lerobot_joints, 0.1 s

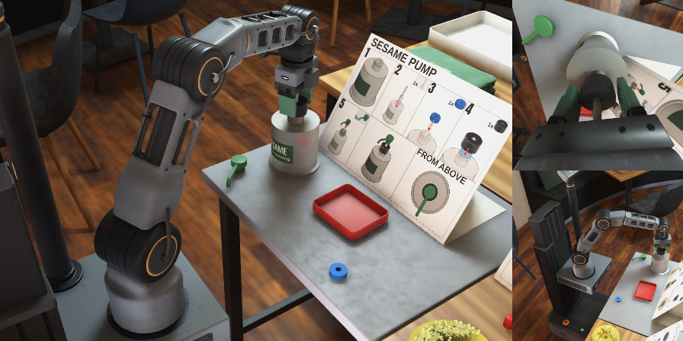R joints -23 26 78 0 76 89, 525 199 162, 1 0 -100, 91 42 1, 58. Torso joints 343. Base. Camera -174 -798 885, 41 69 -60, 86 -52 -1
{"j1.pos": -23.3, "j2.pos": 25.7, "j3.pos": 77.7, "j4.pos": -0.4, "j5.pos": 76.1, "j6.pos": 88.9, "grip.pos": 62, "t1.pos": 342.9, "forward.pos": 0.0, "left.pos": 0.0, "turn_left.pos": 0.0}

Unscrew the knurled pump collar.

{"j1.pos": -23.3, "j2.pos": 25.7, "j3.pos": 77.8, "j4.pos": -0.4, "j5.pos": 76.0, "j6.pos": 92.5, "grip.pos": 62, "t1.pos": 342.9, "forward.pos": 0.0, "left.pos": 0.0, "turn_left.pos": 0.0}
